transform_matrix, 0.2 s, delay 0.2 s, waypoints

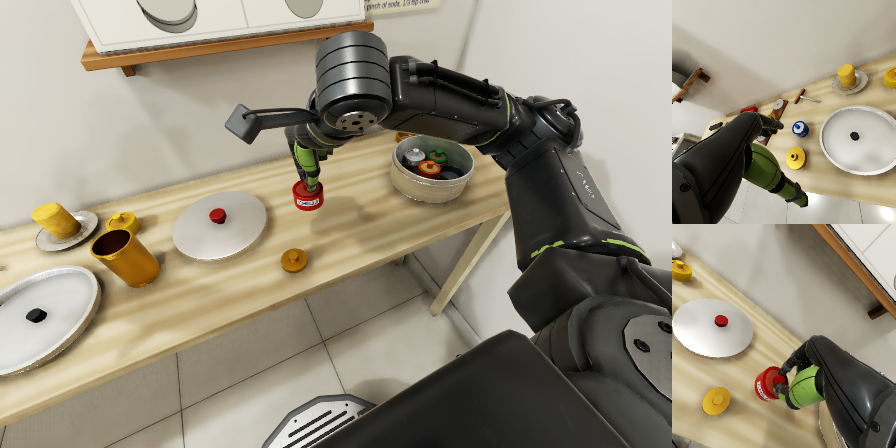R 428 -144 159, 5 1 -100, 100 -1 5, 3, tips 15 34 124, 16 58 125, 6 45 63, -10 42 56, -22 42 51. L 384 425 195, 3 1 -100, -89 -46 -3, 96, tips 15 12 123, 21 -106 124, 4 -106 125, -13 -107 122, -28 -104 102. Base. Camera 91 -33 451, 59 -29 -75, -44 -90 0
right matrix: 0.006 0.999 0.046 0.428 1.000 -0.007 0.005 -0.144 0.006 0.046 -0.999 0.159; gripper: 0.003; thumb: 0.015 0.034 0.124; index: 0.016 0.058 0.125; middle: 0.006 0.045 0.063; ring: -0.010 0.042 0.056; little: -0.022 0.042 0.051
left matrix: 0.458 -0.889 0.031 0.384 -0.889 -0.457 0.008 0.425 0.006 -0.031 -0.999 0.195; gripper: 0.096; thumb: 0.015 0.012 0.123; index: 0.021 -0.106 0.124; middle: 0.004 -0.106 0.125; ring: -0.013 -0.107 0.122; little: -0.028 -0.104 0.102
base: 0.000 0.000 0.000

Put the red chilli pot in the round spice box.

right matrix: 0.298 0.954 0.041 0.437 0.954 -0.298 -0.012 -0.247 0.001 0.043 -0.999 0.154; gripper: 0.000; thumb: 0.016 0.047 0.119; index: 0.018 0.044 0.120; middle: 0.006 0.044 0.064; ring: -0.010 0.043 0.056; little: -0.021 0.041 0.051
left matrix: 0.456 -0.889 0.032 0.384 -0.890 -0.456 0.008 0.425 0.007 -0.032 -0.999 0.196
